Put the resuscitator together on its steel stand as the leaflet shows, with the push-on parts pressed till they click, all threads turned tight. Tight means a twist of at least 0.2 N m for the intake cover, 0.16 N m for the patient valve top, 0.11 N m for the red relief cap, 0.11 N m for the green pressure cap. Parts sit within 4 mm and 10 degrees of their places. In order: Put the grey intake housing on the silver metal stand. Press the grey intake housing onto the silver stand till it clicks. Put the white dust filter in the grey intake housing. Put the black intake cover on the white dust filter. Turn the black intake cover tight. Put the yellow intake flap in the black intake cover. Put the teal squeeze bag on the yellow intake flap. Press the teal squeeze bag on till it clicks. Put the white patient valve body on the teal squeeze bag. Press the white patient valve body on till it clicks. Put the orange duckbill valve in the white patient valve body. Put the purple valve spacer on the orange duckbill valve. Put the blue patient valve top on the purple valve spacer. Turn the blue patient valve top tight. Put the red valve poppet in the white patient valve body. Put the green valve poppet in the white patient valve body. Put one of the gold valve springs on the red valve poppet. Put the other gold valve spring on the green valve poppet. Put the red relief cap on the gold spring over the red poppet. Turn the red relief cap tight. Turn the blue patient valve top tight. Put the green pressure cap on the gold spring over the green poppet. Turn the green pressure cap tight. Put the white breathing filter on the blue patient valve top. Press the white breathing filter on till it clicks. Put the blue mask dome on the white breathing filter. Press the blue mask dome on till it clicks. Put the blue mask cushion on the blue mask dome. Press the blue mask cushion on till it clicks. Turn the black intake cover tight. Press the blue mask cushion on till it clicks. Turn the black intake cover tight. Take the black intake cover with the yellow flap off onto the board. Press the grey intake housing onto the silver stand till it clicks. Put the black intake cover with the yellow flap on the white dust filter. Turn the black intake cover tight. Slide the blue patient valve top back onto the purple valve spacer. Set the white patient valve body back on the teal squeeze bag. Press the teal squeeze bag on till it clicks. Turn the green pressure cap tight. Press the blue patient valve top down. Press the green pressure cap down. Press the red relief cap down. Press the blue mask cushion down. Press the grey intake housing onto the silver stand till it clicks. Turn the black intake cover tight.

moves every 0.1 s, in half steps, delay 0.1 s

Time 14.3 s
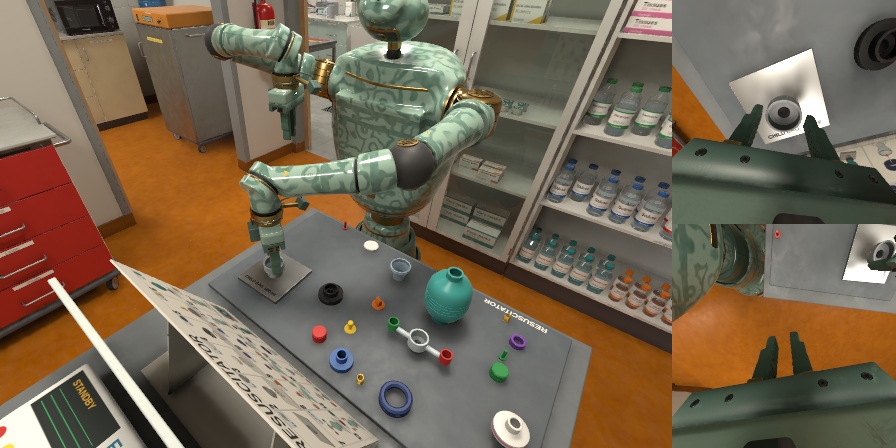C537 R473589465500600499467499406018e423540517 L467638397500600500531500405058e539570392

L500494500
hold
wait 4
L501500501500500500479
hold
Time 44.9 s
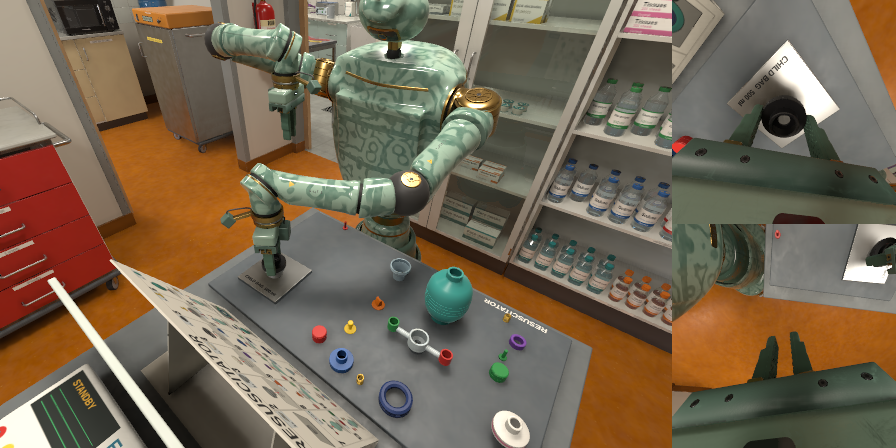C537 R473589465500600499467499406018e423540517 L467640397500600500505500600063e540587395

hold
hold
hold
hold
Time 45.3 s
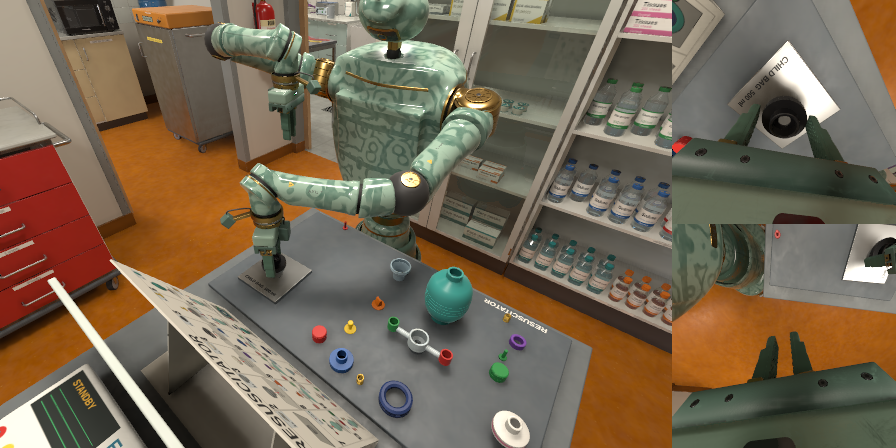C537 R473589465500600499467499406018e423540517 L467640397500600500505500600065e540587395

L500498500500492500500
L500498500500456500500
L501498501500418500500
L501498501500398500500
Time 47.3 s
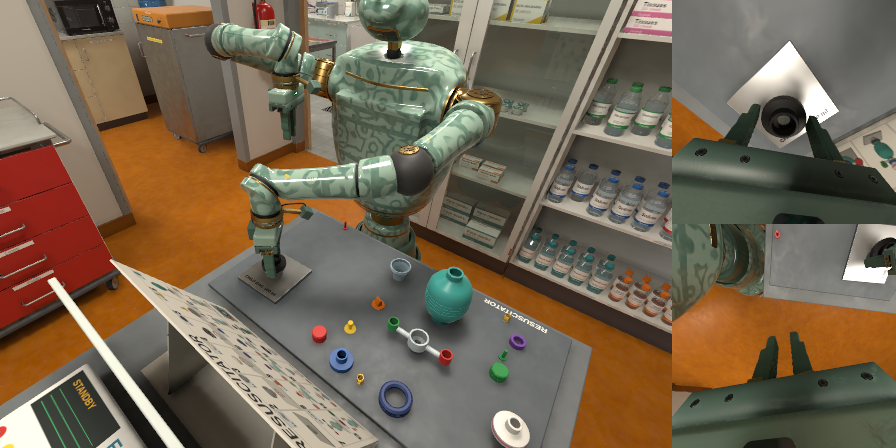C537 R473589465500600499467499406018e423540517 L467640397500600500517500401065e539572392

L501498501500394500500
L500498500500394500500
L500498500500402500500
L501498501500438500500
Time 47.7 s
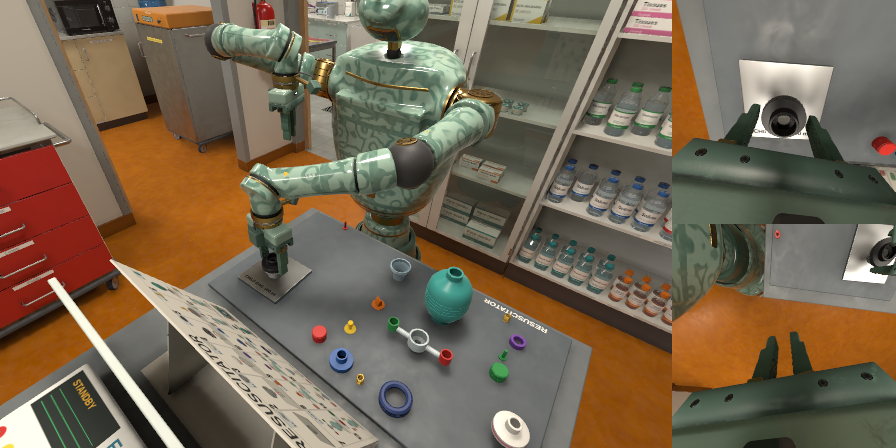C537 R473589465500600499467499406018e423540517 L467640397500600500580500440065e538569393

L501500501500476500500
hold
hold
hold
hold
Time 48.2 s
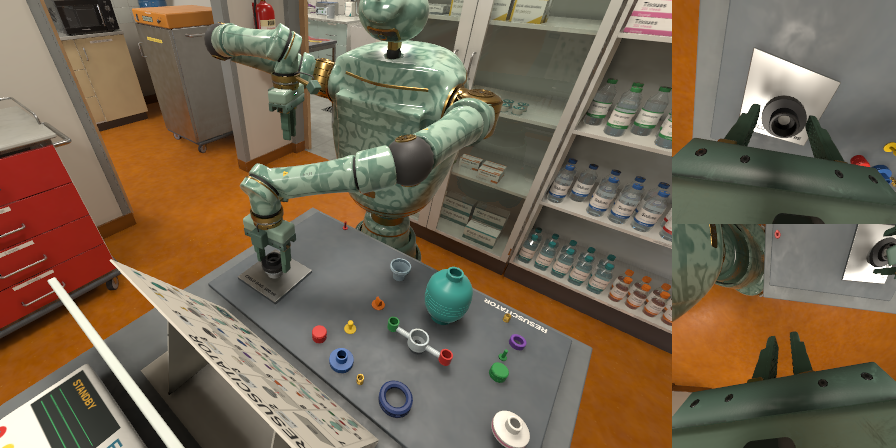C537 R473589465500600499467499406018e423540517 L467640397500600500586500449065e538568393

hold
L500498500500500500497
L500496500500500500496
hold
L501498501499500501497
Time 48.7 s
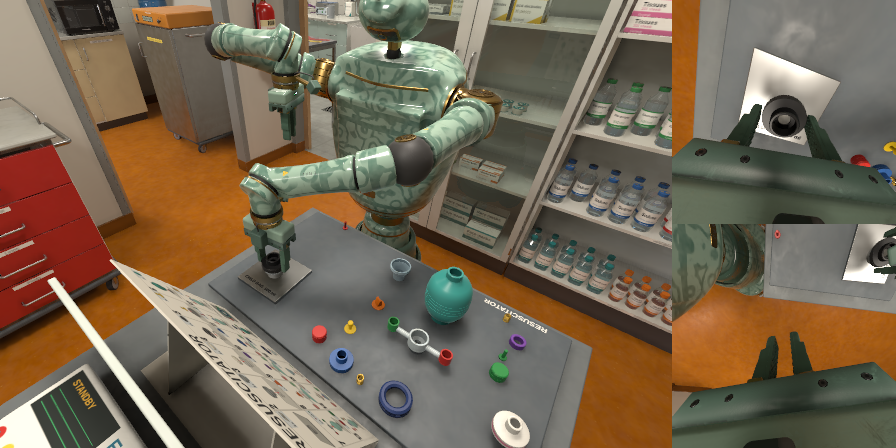C537 R473589465500600499467499406018e423540517 L467640397500600500586500449061e538568393

hold
L501500501500500500497
hold
hold
L501500501500544500496e500502500
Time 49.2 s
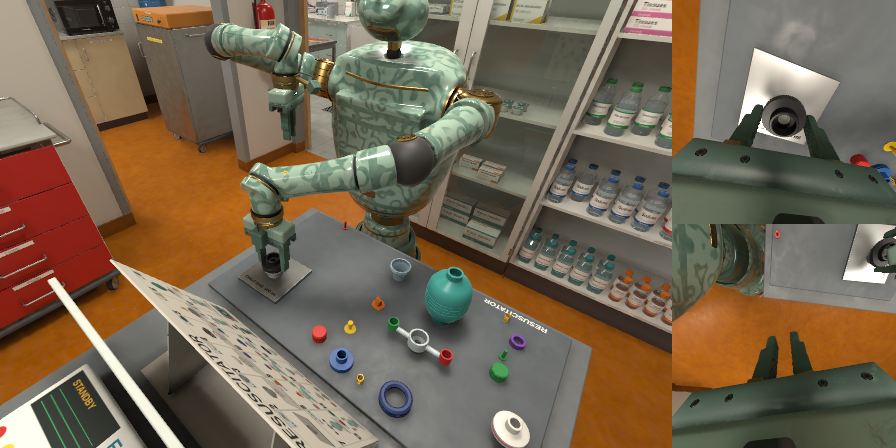C537 R473589465500600499467499406018e423540517 L467640397499600500586500449057e538568393

L501500501500590500509
L501500501500612500500
L501500501499612499500
L500500500499610499500
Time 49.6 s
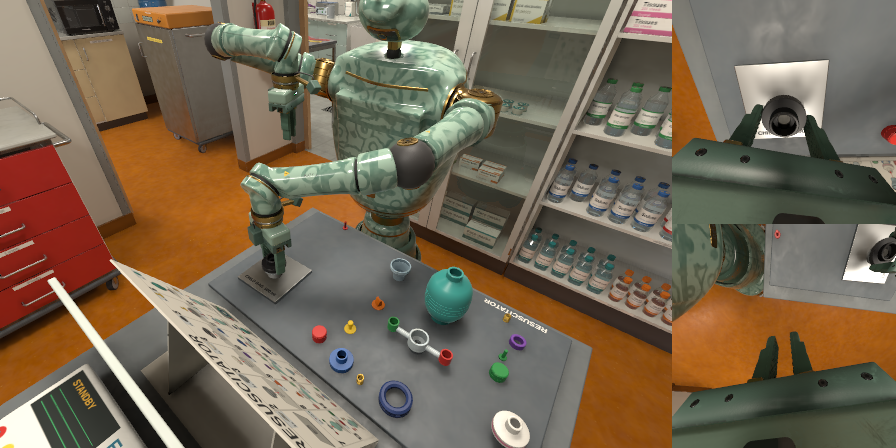C537 R473589465500600499467499406018e423540517 L467640397499600500541500409058e539572392

L501500499500612500500
L501500499500612500509
L501500499499612499500
L501500499499612499500
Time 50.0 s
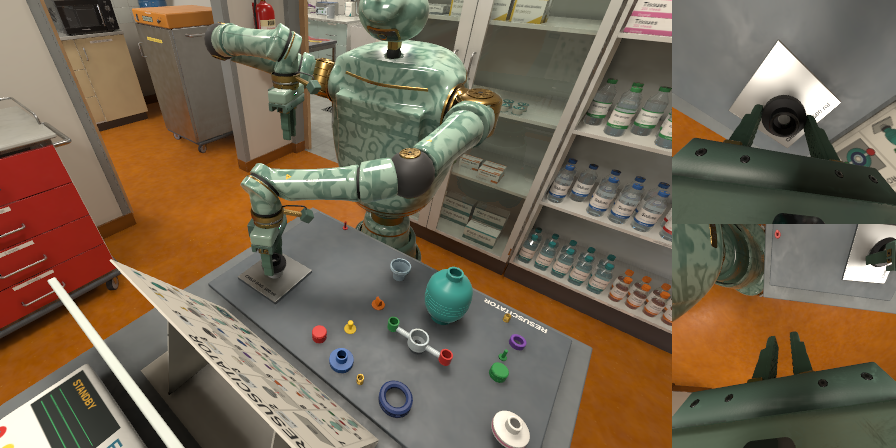C537 R473589465500600499467499406018e423540517 L467640397499600500462500407058e540577392

L501500499499612499500e501512501
L501500499500612500500
L501500499500612500500
L501500499500614500500
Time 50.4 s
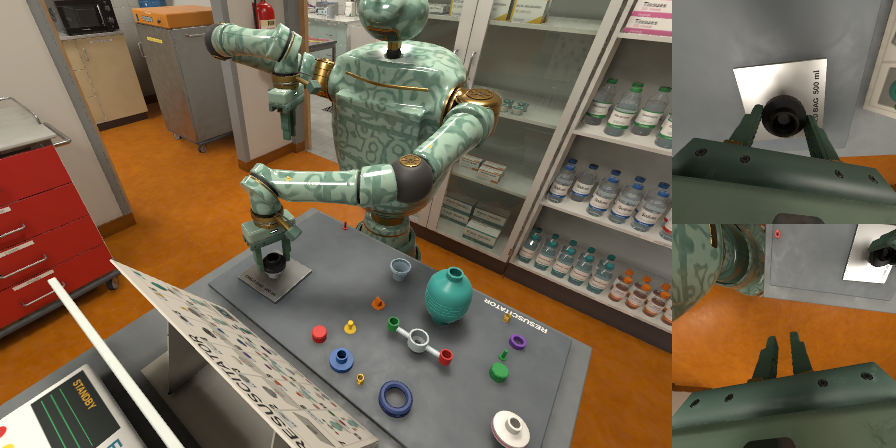C537 R473589465500600499467499406018e423540517 L467640398499600500407499463058e540580393

L501500499499606499500
L500500500499566499500
L500500500500526500500
hold
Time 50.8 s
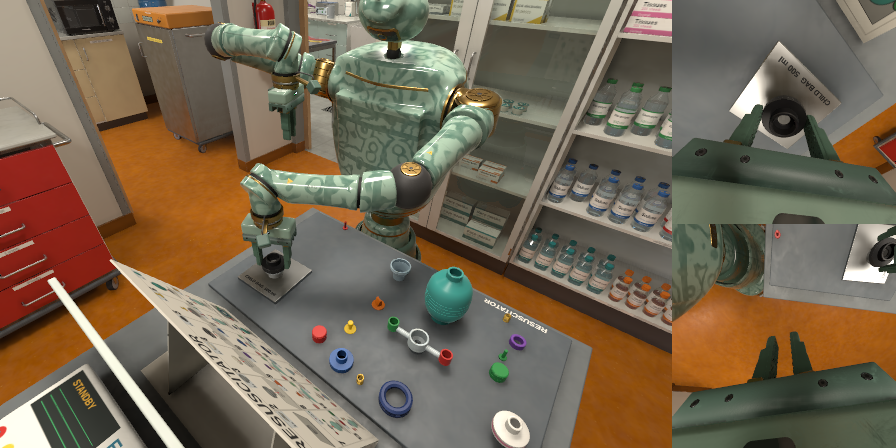C537 R473589465500600499467499406018e423540517 L467640397500600500402500522058e540582393

hold
L500500500500538500507
L500500500500576500500
L500500500500594500500
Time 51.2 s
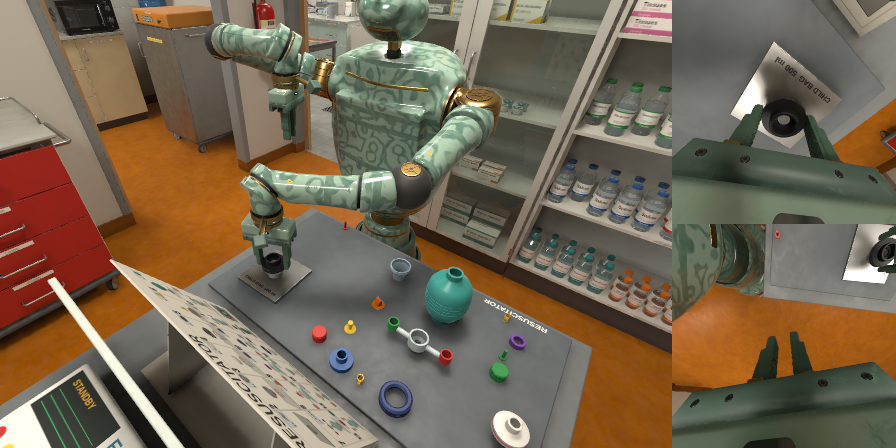C537 R473589465500600499467499406018e423540517 L467640397500600500408500539058e540584394

L501500499500594500500
L500500500500596500500
L503500500500594500500
L503500500500582500500
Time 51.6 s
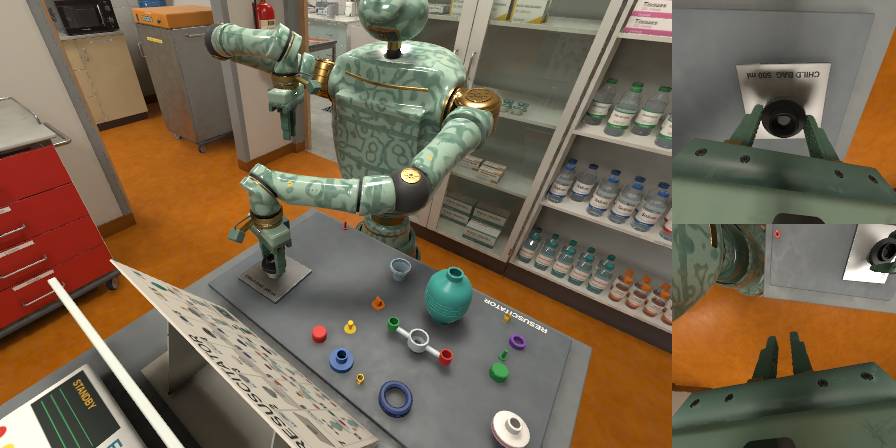C537 R473589465500600499467499406018e423540517 L467640397500600500452500588057e540586395

L503500500500570500500e501502499
L500500500500558500500
L501500499500546500500
L503500500500528500500
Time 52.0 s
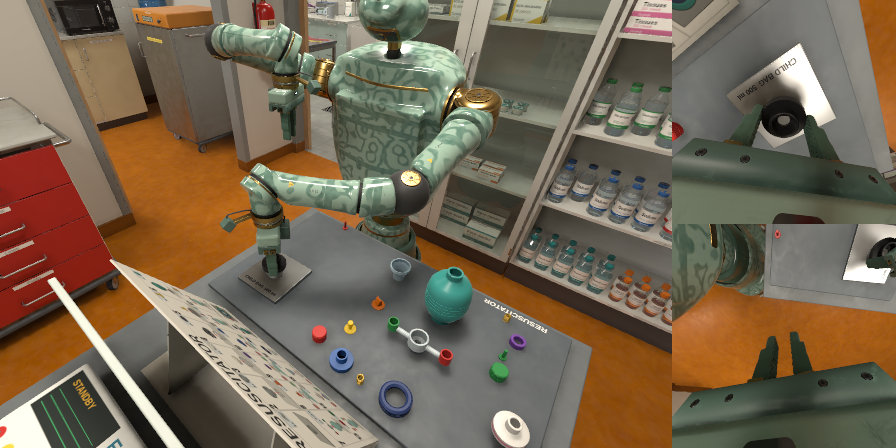C537 R473589465500600499467499406018e423540517 L467640397500600500497500600057e540587395

hold
hold
hold
hold
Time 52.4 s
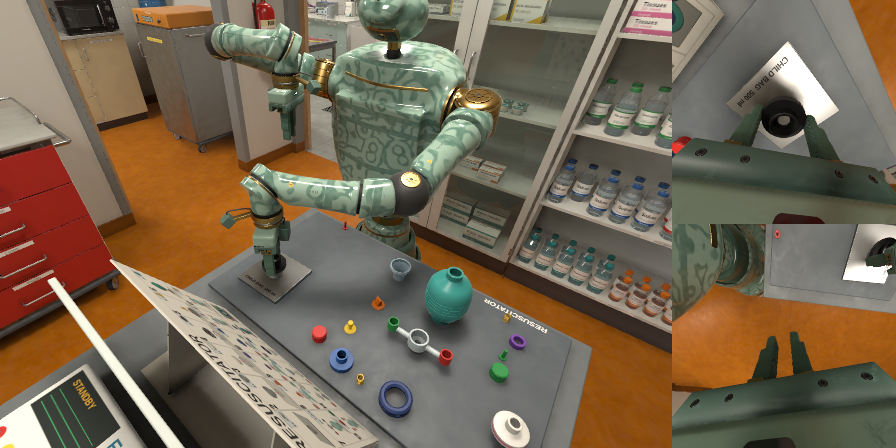C537 R473589465500600499467499406018e423540517 L467640397499600500505500600057e540587395

hold
hold
L501500499499500499510
L501500499499500499507
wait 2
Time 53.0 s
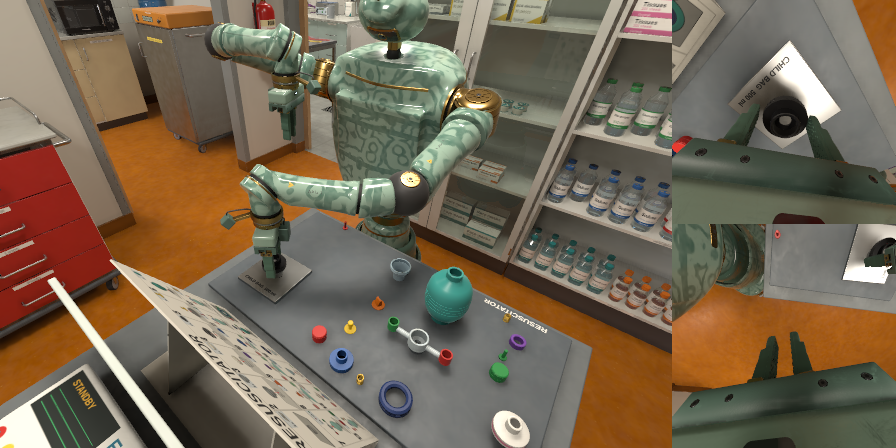C537 R473589465500600499467499406018e423540517 L467640397500600500505500600064e540587395

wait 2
L501490501
L501476501
L506458497501496501500
L514444489500490500500
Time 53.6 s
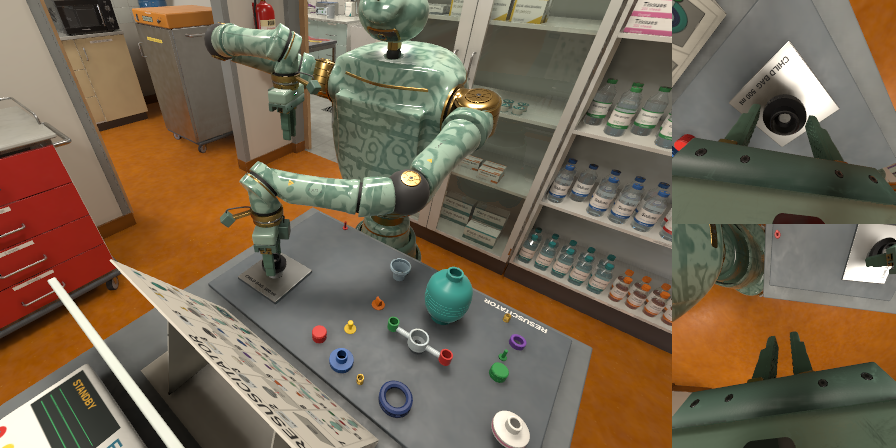C537 R473589465500600499467499406018e423540517 L467637397500600500505500600064e541585394

L533450471500482500500
L558474451500474500500
L575496437500468500500
L581504434500466500500
